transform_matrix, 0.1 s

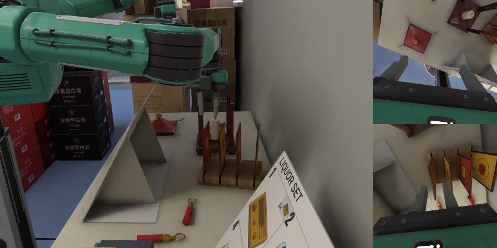R 569 -118 215, 0 -1 -100, 90 -44 1, 32. L 508 214 398, 0 0 -100, 0 -100 0, 110. Base. Camera 321 -1038 528, 18 92 -35, 98 -20 -4
right matrix: 0.440 0.898 0.002 0.569 0.898 -0.440 -0.007 -0.118 -0.005 0.005 -1.000 0.215; gripper: 0.032
left matrix: 1.000 -0.001 -0.002 0.508 -0.001 -1.000 -0.002 0.214 -0.002 0.002 -1.000 0.398; gripper: 0.110
base: 0.000 0.000 0.000

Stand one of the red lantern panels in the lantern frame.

right matrix: 0.451 0.892 0.000 0.565 0.892 -0.451 -0.006 -0.126 -0.005 0.002 -1.000 0.198
left matrix: 1.000 -0.001 -0.003 0.508 -0.001 -1.000 -0.003 0.215 -0.003 0.003 -1.000 0.398
